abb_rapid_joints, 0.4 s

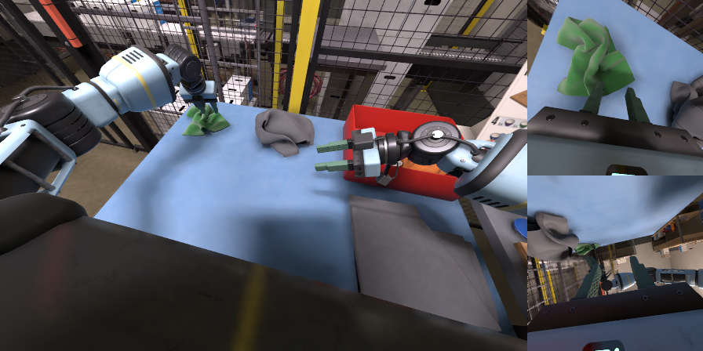R joints 108 46 -93 101 -41 38 -67, 509 -50 162, 0 90 -44, -100 0 0, 52. L joints 107 40 -79 62 70 -71 37, 710 367 99, 37 5 -93, 23 -97 4, 39. Torso joints 405. Base. Head 14 54. Camera 184 18 500, 56 14 -81, 25 -97 0
T_ROB_R: MoveAbsJ [108.3,46.1,-92.9,101.0,-40.9,37.6,-67.2], vmax, fine, tool0;
T_ROB_R: g_MoveTo 51.7;
T_ROB_L: MoveAbsJ [106.9,39.6,-79.3,61.9,69.8,-71.2,37.3], vmax, fine, tool0;
T_ROB_L: g_MoveTo 38.7;
Set_torso [405.3];
Set_base [0.0,0.0,0.0];
Set_head [14.4,54.5];

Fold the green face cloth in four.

T_ROB_L: MoveAbsJ [106.5,31.7,-83.3,56.7,62.5,-68.3,31.5], vmax, fine, tool0;
Set_base [0.0,0.1,0.0];
